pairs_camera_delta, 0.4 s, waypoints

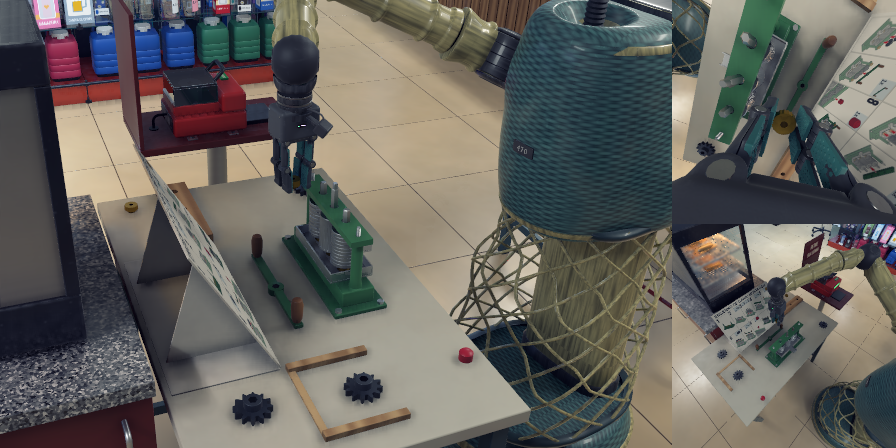R -81 -88 1574, -5 85 52, -85 24 -47, 27. Base. Camera 969, 4 -86 -51

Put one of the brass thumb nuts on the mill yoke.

position x=+91 y=+35 z=-45 rotation rx=+0.9 ry=-16.0 rz=-9.9 grip=-12 | base forward=+0 left=+0 turn_left=+0.0
